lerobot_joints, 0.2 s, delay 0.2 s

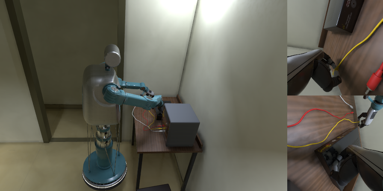R joints 72 -2 -98 49 59 -45 -30, 586 4 62, 42 -41 -81, 16 91 -38, 0, tips 17 39 106, 20 48 107, 7 45 63. L joints 29 28 -20 66 14 -42 -14, 584 408 16, 15 45 -88, -95 32 0, 1, tips 18 -35 106, 19 -57 108, 7 -44 66. Torso joints 365. Base. Camera -92 -1327 1149, 28 81 -51, 96 -27 8
{"right_j1.pos": 72.4, "right_j2.pos": -1.6, "right_j3.pos": -98.0, "right_j4.pos": 48.6, "right_j5.pos": 58.8, "right_j6.pos": -45.4, "right_j7.pos": -30.4, "right_grip.pos": 0, "right_thumb_x.pos": 17.1, "right_thumb_y.pos": 39.0, "right_thumb_z.pos": 105.8, "right_index_x.pos": 19.9, "right_index_y.pos": 48.0, "right_index_z.pos": 106.7, "right_middle_x.pos": 6.7, "right_middle_y.pos": 44.7, "right_middle_z.pos": 62.7, "left_j1.pos": 29.3, "left_j2.pos": 28.1, "left_j3.pos": -19.9, "left_j4.pos": 65.6, "left_j5.pos": 14.1, "left_j6.pos": -41.6, "left_j7.pos": -14.4, "left_grip.pos": 1, "left_thumb_x.pos": 17.6, "left_thumb_y.pos": -34.6, "left_thumb_z.pos": 106.2, "left_index_x.pos": 18.9, "left_index_y.pos": -56.8, "left_index_z.pos": 108.2, "left_middle_x.pos": 6.6, "left_middle_y.pos": -44.4, "left_middle_z.pos": 66.0, "t1.pos": 365.1, "forward.pos": 0.0, "left.pos": 0.0, "turn_left.pos": 0.0}

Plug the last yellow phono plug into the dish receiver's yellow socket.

{"right_j1.pos": 71.6, "right_j2.pos": -2.5, "right_j3.pos": -98.6, "right_j4.pos": 46.7, "right_j5.pos": 58.9, "right_j6.pos": -45.2, "right_j7.pos": -31.2, "right_grip.pos": 0, "right_thumb_x.pos": 19.5, "right_thumb_y.pos": 55.0, "right_thumb_z.pos": 96.5, "right_index_x.pos": 21.9, "right_index_y.pos": 37.4, "right_index_z.pos": 98.4, "right_middle_x.pos": 6.7, "right_middle_y.pos": 44.7, "right_middle_z.pos": 62.6, "left_j1.pos": 28.9, "left_j2.pos": 28.8, "left_j3.pos": -20.4, "left_j4.pos": 67.6, "left_j5.pos": 14.9, "left_j6.pos": -42.3, "left_j7.pos": -15.3, "left_grip.pos": 0, "left_thumb_x.pos": 18.5, "left_thumb_y.pos": -41.6, "left_thumb_z.pos": 103.3, "left_index_x.pos": 20.0, "left_index_y.pos": -49.8, "left_index_z.pos": 104.2, "left_middle_x.pos": 6.6, "left_middle_y.pos": -44.5, "left_middle_z.pos": 65.1, "t1.pos": 364.5, "forward.pos": 0.1, "left.pos": 0.0, "turn_left.pos": 0.0}
